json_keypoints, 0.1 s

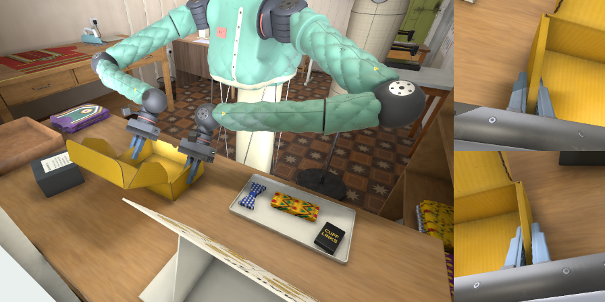R 739 55 899, 69 13 -71, 19 -98 0, 9. L 688 279 884, 63 11 -77, 18 -98 1, 9. Base. Camera 1024 727 1390, -62 -52 -59, -65 76 0
{"right": {"points": [656.8, 39.0, 984.3, 736.7, 68.9, 898.7, 742.2, 40.9, 898.7]}, "left": {"points": [612.2, 265.3, 975.9, 690.6, 264.8, 883.9, 685.2, 293.4, 883.7]}, "base": [0.0, 0.0, 0.000]}

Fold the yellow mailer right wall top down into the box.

{"right": {"points": [659.1, 37.4, 980.7, 739.0, 65.2, 894.7, 743.7, 41.2, 894.8]}, "left": {"points": [610.2, 265.3, 964.8, 690.5, 269.8, 875.1, 686.8, 289.4, 875.0]}, "base": [-0.1, -0.1, 0.000]}
